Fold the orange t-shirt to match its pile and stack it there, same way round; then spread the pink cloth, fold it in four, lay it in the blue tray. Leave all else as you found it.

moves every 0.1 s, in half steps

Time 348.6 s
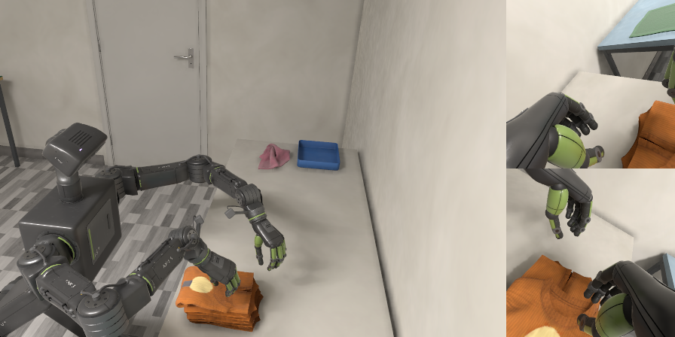C528 R489727492498598521599504489024t515527624i521567625m504567625r488567621l472569609e429680416 L520725514497598482424510564025t514473625i521433626m504433625r487433621l472431610e461688601

R506496483502502498500 L452492520497474510500
R506498485502500498500t500497500i500503500m500503500r500503500l500503500 L454494518499474508500t500503500i500497500m500497500r500497500l500497500e486478530
R505498489 L457496511499474508500
R503498492504500498500t500497500i500503500m500503500r500503500l500503500 L460498505499474508500t500503500i500497500m500497500r500497500l500497500
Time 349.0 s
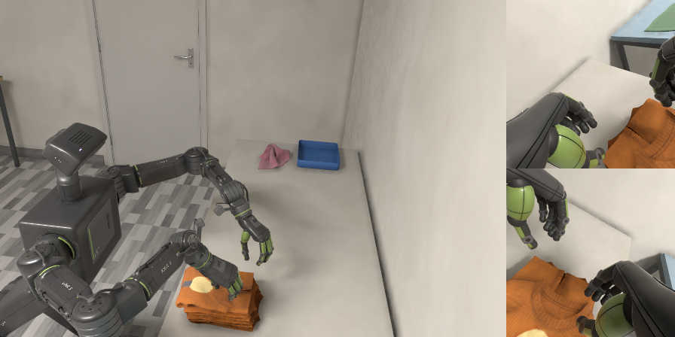C528 R491727488500598522599503488030t515525624i521570625m504570625r488570621l472572609e427681414 L511724518495598480412505547031t515476625i521430626m504430625r487430621l472428610e458684608

R503498494 L466502500499474506500
R503500494t500497500i500503500m500502500r500503500l500503500 L468502500499476504500t500503500i500498500m500497500r500498500l500497500
R503500496 L468504500499478504500
R502500498t500497500i500502500m500502500r500502500l500502500 L470506500499478506500t500503500i500498500m500498500r500498500l500497499
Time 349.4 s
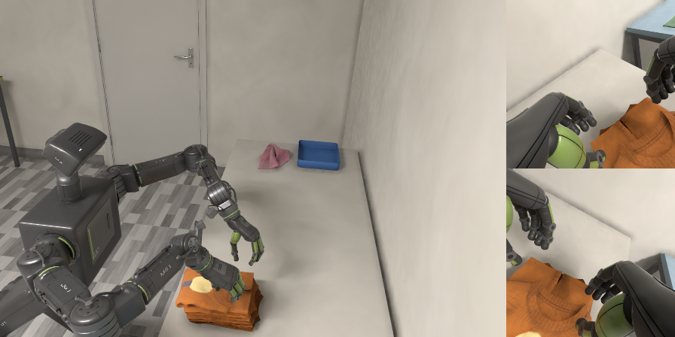C528 R492727487500597523599503488036t515522624i521573625m504572625r488573621l472575609e426682413 L504725518495597478405502530037t515479625i521428626m504427625r487427621l472425610e457682609

R502500498502500498500 L471508498499480504500
R502502498t500497500i500502500m500502500r500502500l500502500 L473508495499482504500t500502500i500497500m500498500r500498500l500498500
R500502498m500502500 L475508493500482504500i500498500e504490485
R500500498 L477508495500484504500
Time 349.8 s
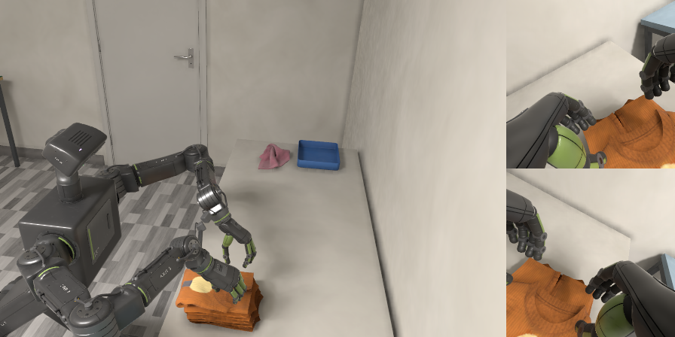C528 R493728487501597524599502488041t514519624i521575625m504575625r488575621l472577609e426683412 L498727517496597476401499515041t515481625i521425626m504425625r487425621l472422609e457681607

L486504498
L494500499500498500500
hold
hold
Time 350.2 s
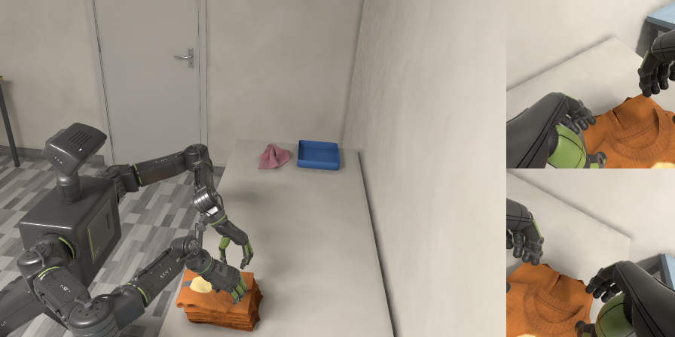C528 R493728486501597524599502488042t514518624i521575625m504576625r488576621l472578609e426683412 L496728516496597476401499512042t515481625i521425626m504425625r487425621l472422609e458681606

R500500502
R500502500 L498502500
R502506498 L500508500
R502508498 L500510500
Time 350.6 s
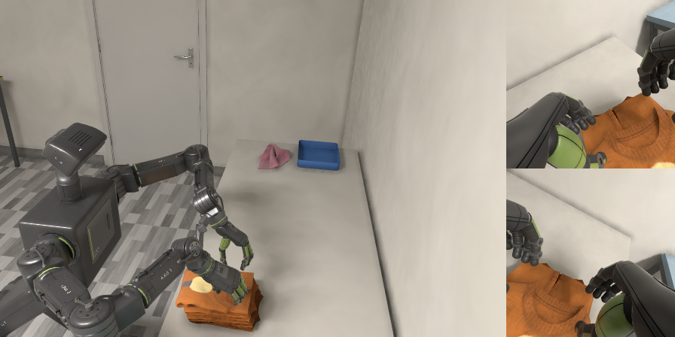C528 R493729486501597524599502488042t514518624i521575625m504576625r488576621l472578609e426683412 L496729516496597476401499512042t515481625i521425626m504425625r487425621l472422609e458681606

R502510498 L500508500
R502510498 L498508500
R500508500 L498510500
R500508500 L498510500
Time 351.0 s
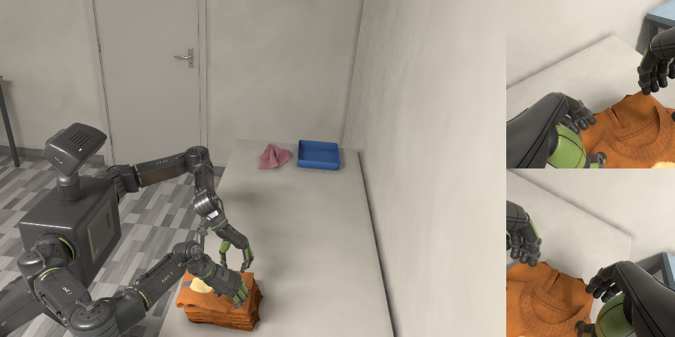C528 R494732486501597524599502488042t514518624i521575625m504576625r488576621l472578609e426685412 L497732516496597476401498512042t515481625i521425626m504425625r487425621l472422609e458683606

R500508500 L498508500
R500510498 L498508500
R500510498 L498508500
R500510500 L498508500
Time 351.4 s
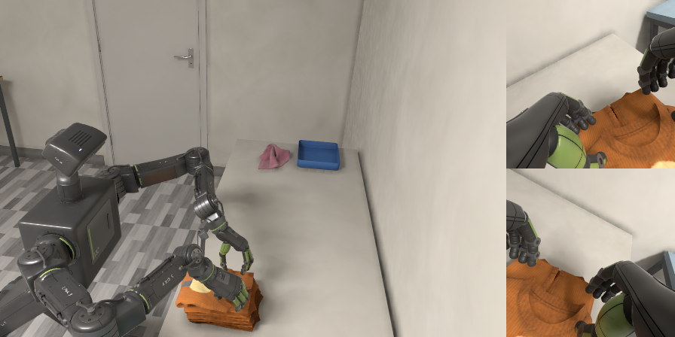C528 R494735485501597524599502488042t514518624i521575625m504576625r488576621l472578609e426686412 L497734516496597476401499512042t515481625i521425626m504425625r487425621l472422609e458684606

R500508500 L498510500
R498508502 L498510500
R498508500 L498508502
R498508500 L498506502
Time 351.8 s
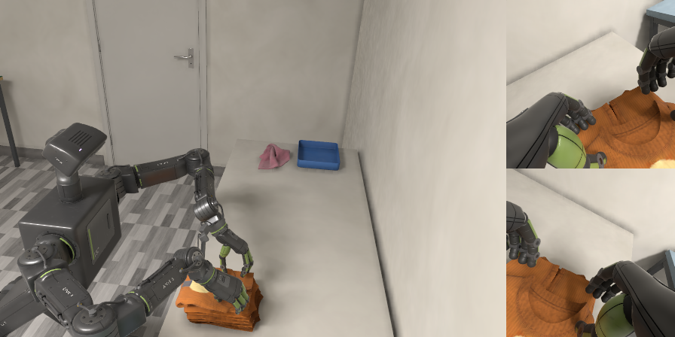C528 R494737485501597524599502488042t514518624i521575625m504576625r488576621l472578609e426687412 L497736516496597476401499512042t515481625i521425626m504425625r487425621l472422609e459685606

R498508500 L498508502
R498510502 L498508500
R498510502 L500508500
R498508500 L500506500
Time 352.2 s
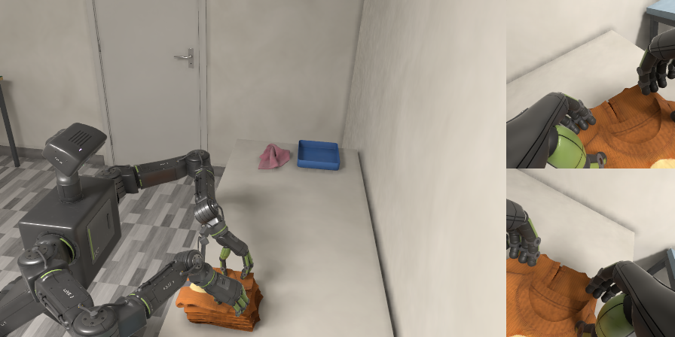C528 R494739485501597524599502488042t514518624i521575625m504576625r488576621l472578609e427689412 L497739516496597476401499512042t515481625i521425626m504425625r487425621l472422609e459686606

R498508500 L498506500
R498506500
L498500500
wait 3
Rt501500500 L498500500
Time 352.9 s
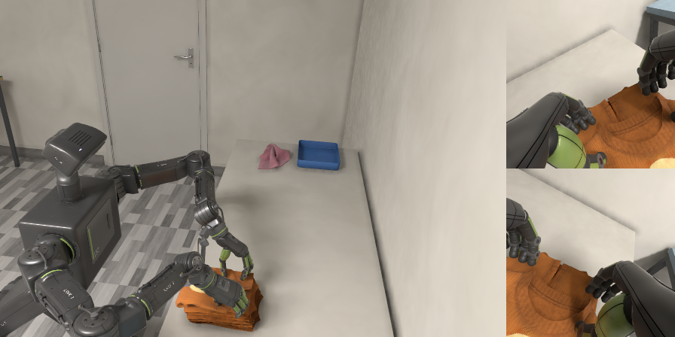C528 R494741485501597524599502488042t515518624i521575625m504576625r488576621l472578609e427690412 L497740516496597476401499512042t515481625i521425626m504425625r487425621l472422609e459687606

R498500502 L498502500
R498502502 L498502500
Rt500500501 L498502500
L498502500
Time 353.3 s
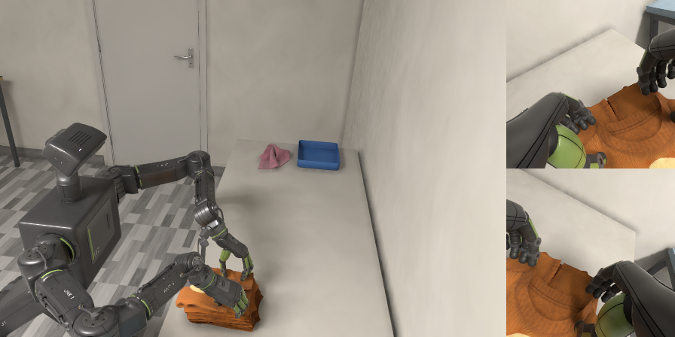C528 R494741485501597524599502488042t515518625i521575625m504576625r488576621l472578609e427690412 L497740516496597476401499512042t515481625i521425626m504425625r487425621l472422609e459688606

L498502500t501501499
L498502500
R498502502t500504499m500499500r500495500l501495500 L498502500t501497500i500502500r500506500l500506500
Rt500509499i500497500m500498500 L496502500t501491499i500504499m500502499
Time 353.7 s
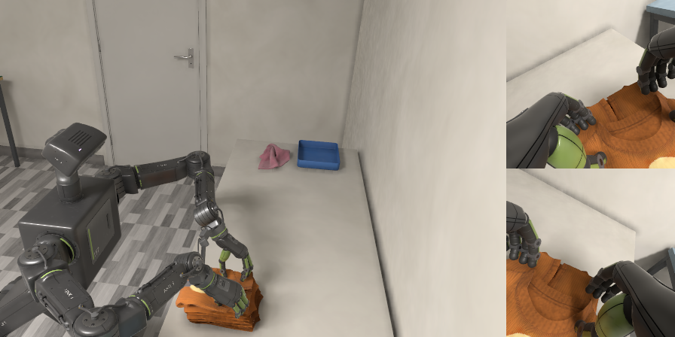C528 R494741485501597524599502488040t515520625i521575625m504575625r488573621l473575609e427690412 L497741516496597476401499512041t515481624i521426626m504425625r487428622l472425609e459688606

R496500500t501514497i500494499m500496499 Lt501484498i500508499m500504500
R494500501t502520495i500490498m500495498r500498500l500498500 L496502500t501480495i500510498m500505499
Rt502519495i500491499m500494499r500497500l500497500 L496502500t501483496i500508498m500505499r500502500l500502500
R496500500t501512497i500493499r500497500l500497500 L494500501i500506499m500505499r500503500l500504500
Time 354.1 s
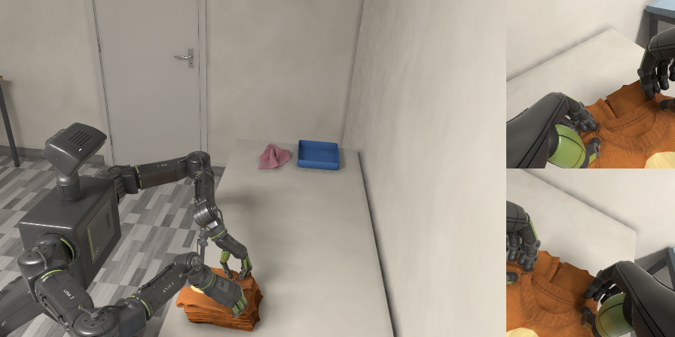C528 R494741485501597524599502488012t517540620i521565624m504569624r488569621l473571609e427690412 L496741516496597476401499512013t516460620i521436623m504430624r487431622l472429609e459688606

R494500501t500507499i500495500m500495500r500496500l500496500 L492500501t500495499i500504499m500505499r500504500l500504500
Rt499502500m500496500r500496500l500496500 Lt500499500i500503500m500504500r500504500l500504500
R494500503t499500501r500496500l500496500 L494500501t500498500i500503500m500504500r500504500l500503500
R494500503t499497502m500498500r500496500l500496500 L494500501t500500501r500504500l500503500
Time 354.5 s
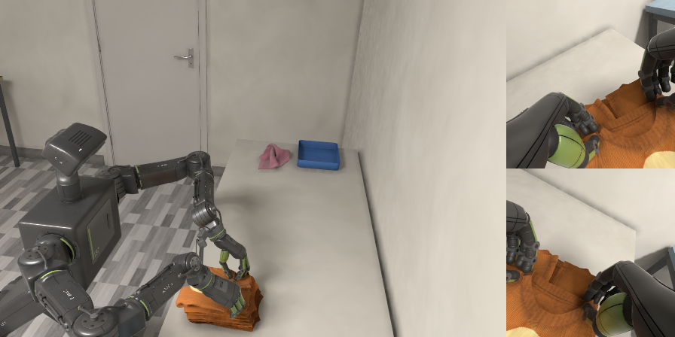C528 R493742486501597524599502488005t516543620i521561624m504565624r488564621l473566609e426690411 L495741516496597476401499512006t516458620i521439624m504434624r487435622l472434609e459688606

R494500503m500498500r500496500l500496500 L494502501t500496499i500504499m500503500r500504500l500503500
Rt500496502 L494502501t500498500
R494500501t500501500i500498500m500497500r500498500l500498500 L494502501t500494498i499505499m500503500r500503500l500502500
R494502501t500502499i500497500 L492502501l500502500
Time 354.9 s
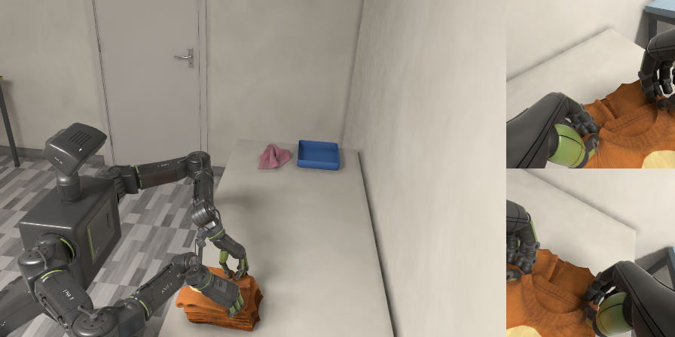C528 R492742486501597524599501488004t516542621i521560624m504563624r488561621l473563609e426690411 L495741516496597476401499512002t516456620i521441623m504437624r487438622l472437609e459688606

R494502503t500507497i500495499m500496499r500499500l500499500 Lt501494498i500505499m500504499r500503500
R494500503t501508497i500495498m500496499r500498500l500498500 L494502503t501494498i500505499l500502500
R494502503i500496499 L492502503i500506499r500503500
R494500501i500495499m500497500 L492502501t501493498m500502500l500502500
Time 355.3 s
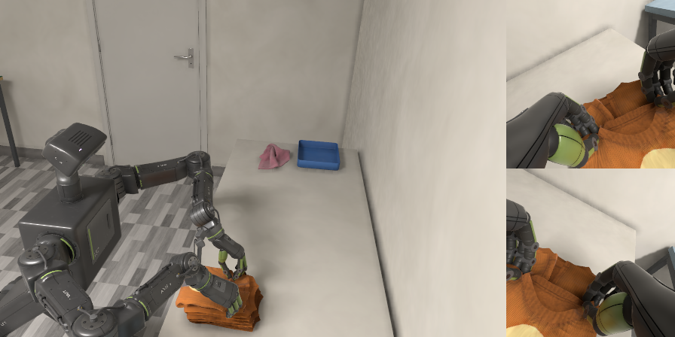C528 R492742486501597524599501488000t517546620i521559624m504561624r488559621l472561609e426690411 L494741516496597476401499512000t516455620i521442624m504439623r487440622l472439609e459688606

R494500501t500506498m500497500r500499500l500499500 Li499507498m500503500r500503500
R494502503r500499500 L494502501t501492497l501502500
R494502503t500506498i499494498m500496499r500498500l500499500 L492502501t501492497i500508498m500503500r500503500
R492502503l500498500 L492502501l500502500
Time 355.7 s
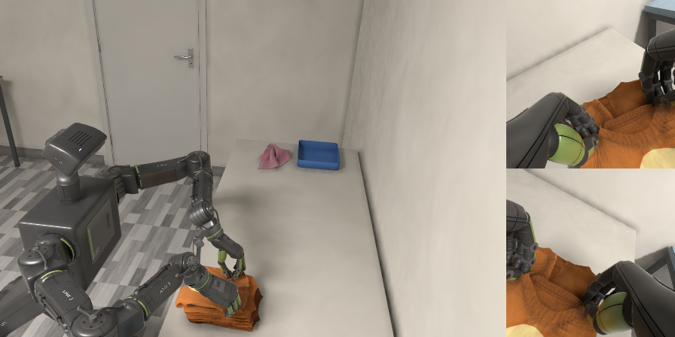C528 R491742486502597524599501488000t516547620i521558624m504560624r488558621l472560609e426690411 L493741516496597476401499512000t515455621i521441625m504441624r487442622l473441609e459688607

Rt501506498i499493498 L492502501r500503500
R494500501r500499500 Lt501490496i499509497m500503499l500502500
R494502501 L494502501r501503499
Rt501507497m500496499r500499500l500499500
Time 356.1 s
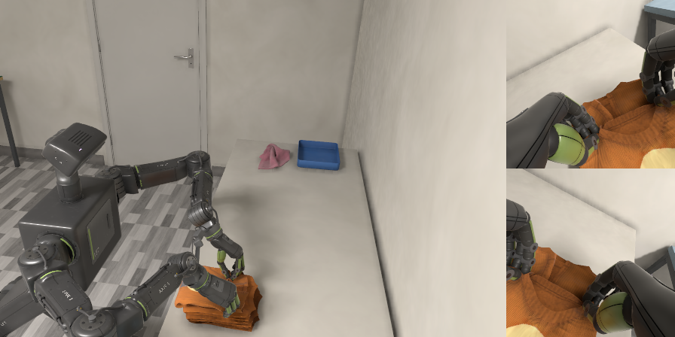C528 R490742486502597524599501488000t516547620i521558624m504559624r488556621l472558609e426690411 L492741516496597476401499512000t516455621i521442625m504442624r487444622l473443609e459688607

hold
R496500502i500492497 Lr500501500
R496500502500500500500
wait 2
Rr500499500
L496500500
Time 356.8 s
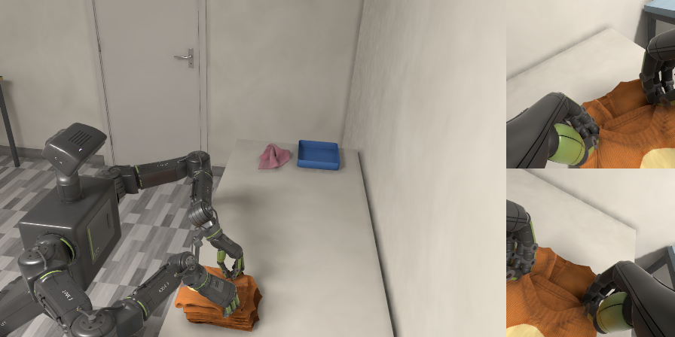C528 R490742486502597524599501488000t516548620i521556624m504559624r488555621l472557609e426690411 L492741516496597476401499512000t516455621i521441625m504442624r488445622l473443609e459688607

R496494500 L496496500
R496488500 L496490500
R496484500m500496499 L496484500
R496480500 L496480500
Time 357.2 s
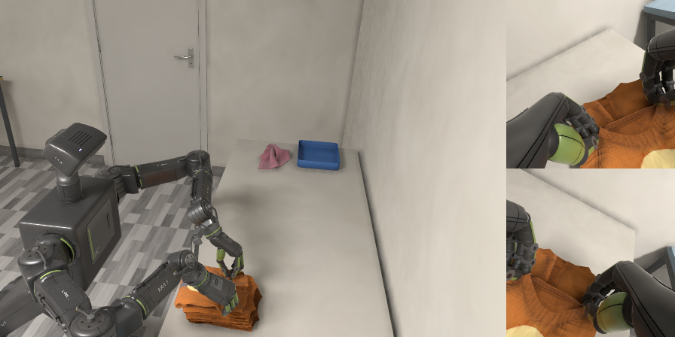C528 R490740486501597524599501488000t516548620i521556624m504557624r488555621l472557609e425690410 L492739516496597476401498512000t516455621i521442625m504443624r488445622l473443609e459687607

R498478500 L496480500i500510497
R498480500t501507497l500499500 L498480500
R498480502 L498482500l500501500
R496480502 L496482500t501489496m500502500r500501500
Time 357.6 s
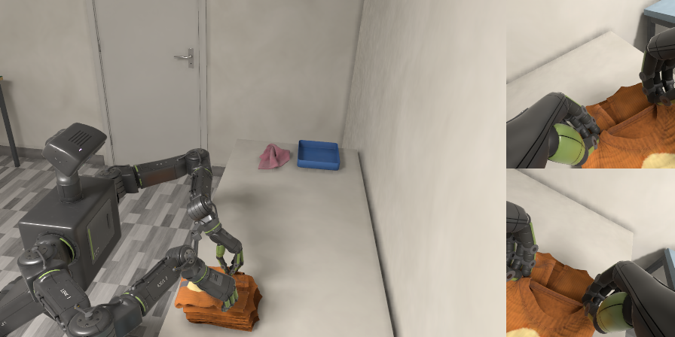C528 R489736486502597524599501488000t516548620i521556624m504557624r488555621l472556609e425688410 L492736516496597476401498512000t516455621i522442625m504443623r488445622l473444609e458686607

R496484500 L496484500
R498488500 L498488500m501503500
R498492500 Lt501489496i498511496r500501500l500501500
L498496502m500503499
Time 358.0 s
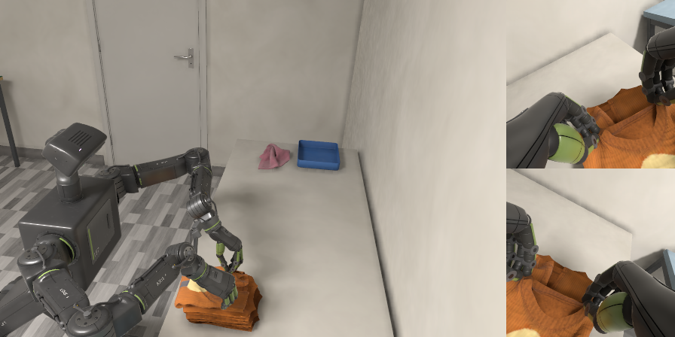C528 R489734486501597524599501488000t516548620i521556624m504557624r488555621l472556609e425687410 L491734516496597476401499512000t515454622i521442626m504444625r488447622l472445609e458685607

Lr500501500
Lt502489495m500504498r500501500l500501500
L498498500i500512496
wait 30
L500498500t501490496
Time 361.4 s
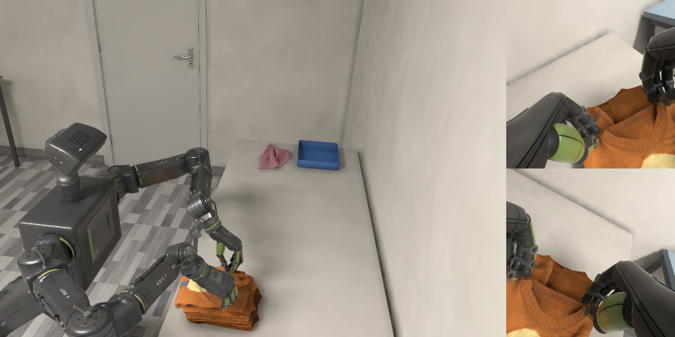C528 R489734486501597524599501488000t516548620i521556624m504557624r488555621l472556609e425687410 L491734516496597476401499512000t516454622i522442626m504444624r488448622l472446609e458685607

R498496500 L504498501t501498499i499506498m500501500r500497500l500497500
L504498501t500508502i499501499m500497501r500493500l500494500
R498494500 L504498501t499514503i499496500m500494501r500492500l500492500
L504498501t500516503i499494500m500493501r500492500
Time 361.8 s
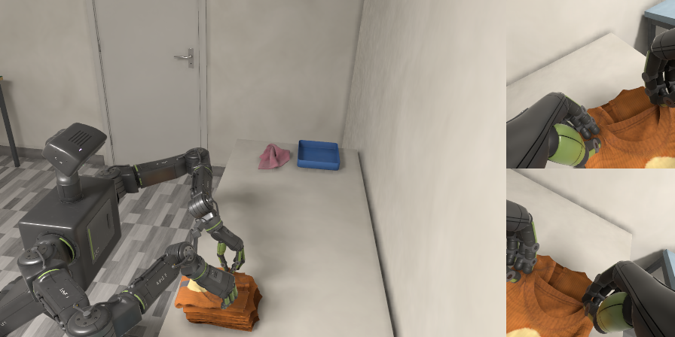C528 R489733486502597524599501488000t516548620i521556624m504557624r488555621l472556609e425687410 L493734516496597476401499512009t515464624i521441625m504440625r488441621l472439609e458685607

R498496500 L504496501t500510501m500495500r500494500l500494500
R500496500 L504496501t500506500i500495500m500496500r500494500l500494500
R500494498 L506498501t500503500i500496500m500496500l500494500
L504498501t500504500i500495500m500495500r500495500l500494500
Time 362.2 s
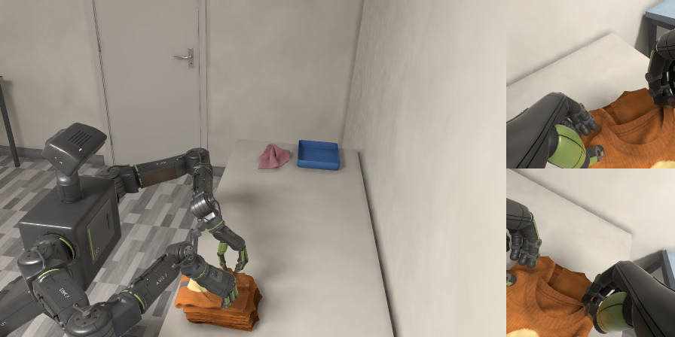C528 R489733486502597524599501488000t516548620i521556624m504557624r488555621l472556609e425687410 L494734516496597476401499512023t515472625i521434625m504434625r488434621l472432609e458685607

R498496500 L504498500t500505500i500496500m500495500r500496500l500495500
R496496500 L504496501t500505500i500495500m500496500r500495500l500495500
R498494500 L504496501t500504500i500496500m500496500r500496500l500496500
L504498501t500505500i500495500m500496500r500495500l500496500
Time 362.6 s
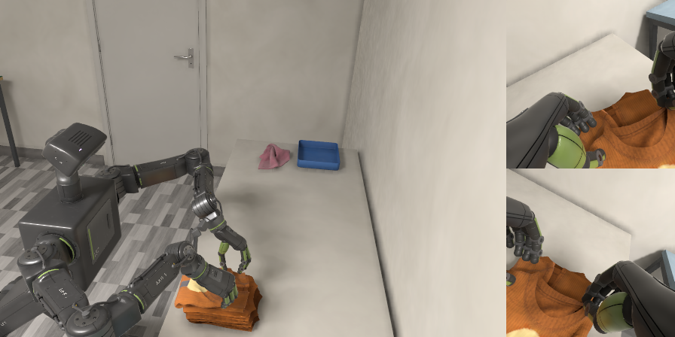C528 R489732486502597524599501488000t516548620i521556624m504557624r488555621l472556609e424686410 L496733516496597476401499512034t515477625i521428625m504428625r488428622l472426610e458685607

R498496500 L504498501t500505500i500496500m500496500r500496500l500496500
R498496500 L504498501t500505500i500495500m500495500r500495500l500495500
L504498501i500497500r500497500
R498496500
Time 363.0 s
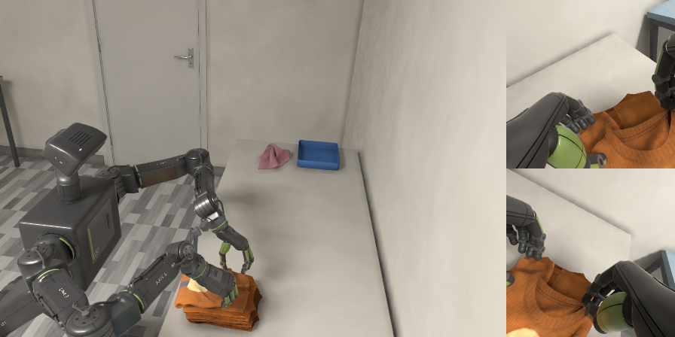C528 R489732485501597524599501488000t516548620i521556624m504557624r488555621l472556609e424686410 L497733517496597476401499512044t515482625i521424625m504423625r488423622l472421610e458685607

hold
hold
hold
R498496500 L500496498500500504500
R496492500 L500494496501500512500
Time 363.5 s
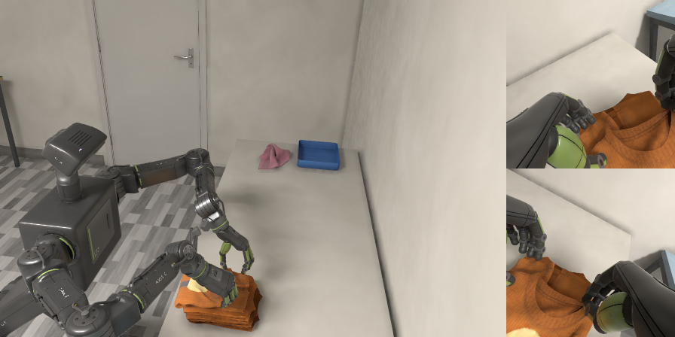C528 R489731485501597524599501488000t516548620i521556624m504557624r488555621l472556609e424686410 L497733516493597477401496512045t515483625i521423625m504423625r488423622l472420610e459685606

R494488501 L500492496500500516500
R494486501 L500494496500500518500e504488483
R494486501 L499496494502500518500
R494488501 L497496494502500518500
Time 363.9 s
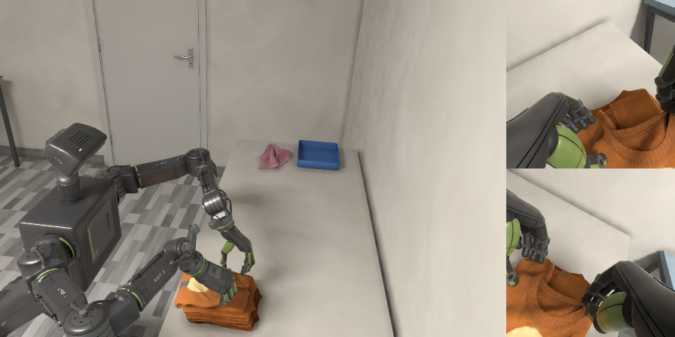C528 R488729485502597524599501488000t516548620i521556624m504557624r488555621l472556609e424685410 L497732515480595478402482512045t515483625i521423625m504423625r488423622l472420610e459683603

R494488501 L498498496502500518500
R494486503 L500500498502500518500
R494486503 L500500498502500516500
R494488503 L498500498501500510500
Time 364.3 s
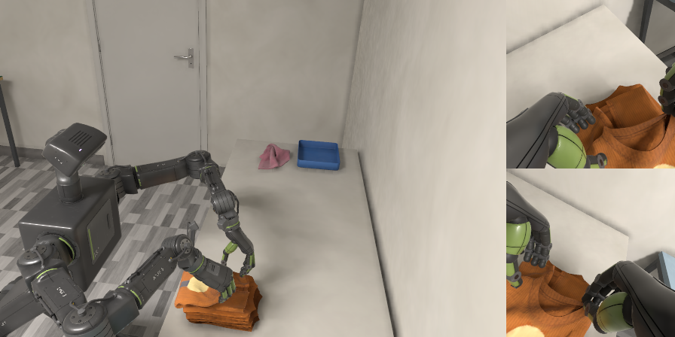C528 R487727485502597524599501488000t516548620i521556624m504557624r488555621l472556609e424684410 L496733514468592479405470511045t515483625i521423625m504423625r488423622l472420610e461684600

R492488501 L496502499500500504500
R492488501 L496502499
R494488501 L496504499
R494488501 L496508500
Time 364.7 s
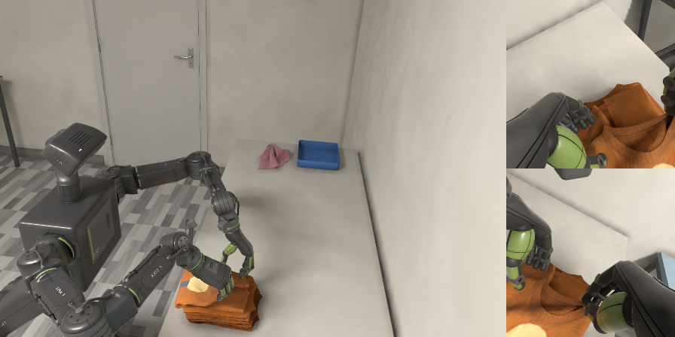C528 R486725485501597524599501488000t516548620i521556624m504557624r488555621l472556609e423683409 L496734514467592479406469511045t515483625i521423625m504423625r488423622l472420610e461684599

R494490501 L496510500
R494490503e498490500 L496508500
R494490503 L496508500
R494490503 L498510500
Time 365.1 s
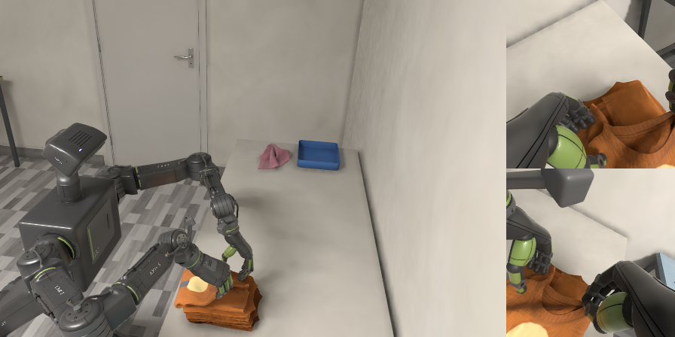C528 R485723486502597524599501488000t516548620i521556624m504557624r488555621l472556609e423682409 L495736513467592479406469511045t515483625i521423625m504423625r488423622l472420610e461686599

R494492501 L498510500
R496492500 L498508500
hold
R498496502
hold
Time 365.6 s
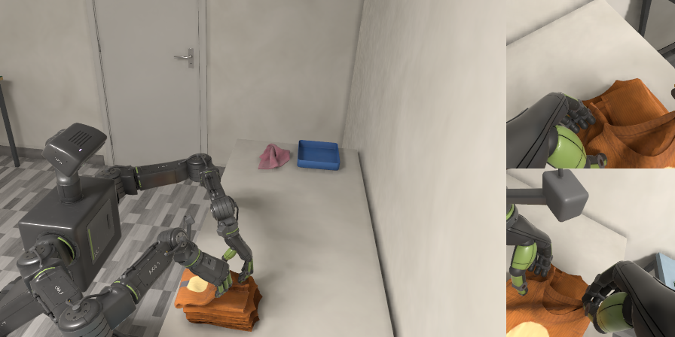C528 R485722486501597524599501488000t516548620i521556624m504557624r488555621l472556609e422681409 L495738513467592479406469511045t515483625i521423625m504423625r488423622l472420610e461687599

hold
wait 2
L502498502
L508500501
L512500501
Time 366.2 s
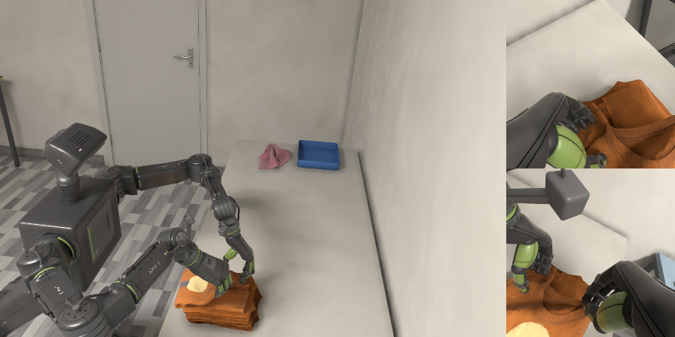C528 R485722486502597524599501488000t516548620i521556624m504557624r488555621l472556609e422681409 L497738513467592479406469511045t515483625i521423625m504423625r488423622l472420610e461687599

L514500500
L514500502
L514500502
L514500500
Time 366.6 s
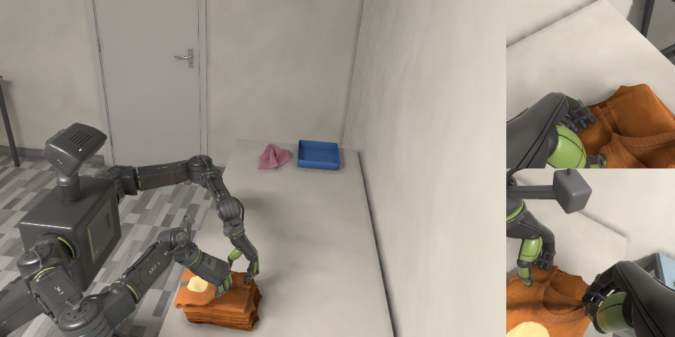C528 R485722486501597524599501488000t516548620i521556624m504557624r488555621l472556609e422681409 L500739514467592479406469511045t515483625i521423625m504423625r488423621l472420610e462687598

L514500500
L512498501
L512498502
L512500502
